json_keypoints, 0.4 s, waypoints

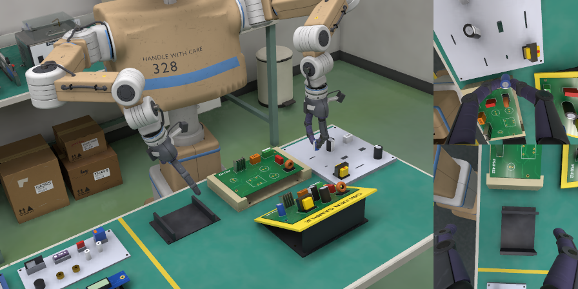R 393 -137 113, -8 33 -94, 98 19 -2, 126, tips 0 -91 135, 0 90 136. L 403 269 105, 0 0 -100, 100 0 0, 12, tips 0 14 145, 0 -14 146. Base. Camera 1539 -428 898, -81 28 -51, 38 92 -8
{"right": {"points": [401.8, -176.6, 225.8, 320.9, -151.1, 113.9, 464.4, -123.9, 111.6], "thumb": [0.0, -91.1, 135.3], "index": [0.0, 90.3, 136.0]}, "left": {"points": [402.7, 269.2, 224.8, 418.4, 269.0, 104.8, 386.9, 269.1, 104.8], "thumb": [0.0, 14.0, 145.2], "index": [0.0, -14.1, 146.1]}, "base": [0.0, 0.0, 0.000]}

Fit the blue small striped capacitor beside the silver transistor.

{"right": {"points": [402.2, -177.7, 225.4, 321.2, -152.2, 113.5, 464.7, -125.0, 111.2], "thumb": [0.0, -91.1, 134.7], "index": [0.0, 91.0, 135.5]}, "left": {"points": [390.1, 155.4, 229.4, 398.2, 148.8, 109.4, 381.6, 160.8, 109.4], "thumb": [0.0, -0.5, 138.5], "index": [0.0, 8.1, 135.6]}, "base": [0.1, -0.1, 0.000]}
